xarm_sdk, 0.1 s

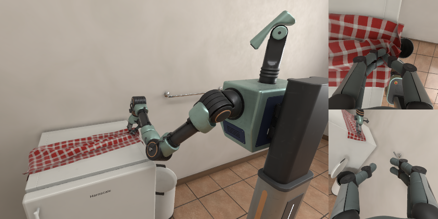R 500 -172 1067, 56 81 -17, 66 -31 69, 30, tips 0 -24 145, 12 23 147, -12 23 146. L 589 398 882, 34 4 -94, 13 -99 0, 0, tips 0 7 145, 12 -3 147, -12 -4 146. Camera -395 687 1419, 83 -43 -35, -44 -90 4
right.set_servo_cartesian([500.2, -172.0, 1066.7, 103.9, -44.7, 135.5])
right.set_gripper_position(203)
right.move_thumb(0.0, -24.1, 145.5)
right.move_index(11.5, 23.2, 146.7)
right.move_middle(-11.5, 23.0, 146.3)
left.set_servo_cartesian([588.5, 397.5, 882.0, 180.0, -20.3, 7.2])
left.set_gripper_position(0)
left.move_thumb(0.0, 6.8, 145.2)
left.move_index(11.5, -2.7, 147.1)
left.move_middle(-11.5, -4.4, 145.9)

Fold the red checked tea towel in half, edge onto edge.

right.set_servo_cartesian([500.0, -171.8, 1066.8, 103.9, -44.7, 135.5])
right.set_gripper_position(205)
right.move_thumb(0.0, -24.3, 145.9)
right.move_index(11.5, 24.0, 145.9)
right.move_middle(-11.5, 22.5, 146.3)
left.set_servo_cartesian([566.7, 395.2, 894.5, 180.1, -17.3, 7.2])
left.move_thumb(0.0, -8.2, 138.0)
left.move_index(11.5, 9.8, 140.8)
left.move_middle(-11.5, 5.8, 141.7)
